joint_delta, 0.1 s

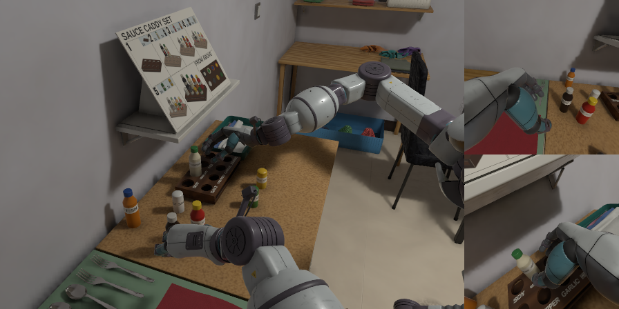R joints 145 49 -115 107 -148 50 -27, 930 -163 108, 58 58 -57, 71 -71 1, 58, tips 21 18 153, 30 97 155, 6 97 155. L joints 118 73 -66 118 67 -61 81, 773 303 163, 26 -50 -83, -92 -38 -6, 61, tips 21 -17 153, 30 -99 155, 6 -99 155. Torso joints 256. Base. Camera 487 792 768, 30 -79 -53, -94 -35 0

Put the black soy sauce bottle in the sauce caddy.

R508516500514506501491501t500500500i500499500m500500500 L466507501502459556578500t500500500i500500500 B500500500
